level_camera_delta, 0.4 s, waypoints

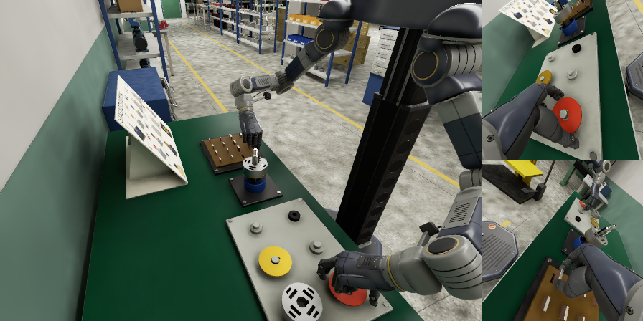R 48 519 832, 0 100 0, 33 0 -94, 8, tips 15 31 124, 15 64 125, 7 44 69, -10 40 61, -21 40 56. L 233 545 287, 0 100 0, 81 0 -59, 92, tips 15 7 125, 24 -100 126, 6 -100 125, -10 -40 66, -22 -39 60. Base. Camera 564, -1 58 82, 100 1 0

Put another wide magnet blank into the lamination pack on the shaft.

R494438456499529500492t501513496i502487496m500500495r500501495l500501497 L500500500500500500499t500500500i500501500m500499500r500500500l501500499 B500500500
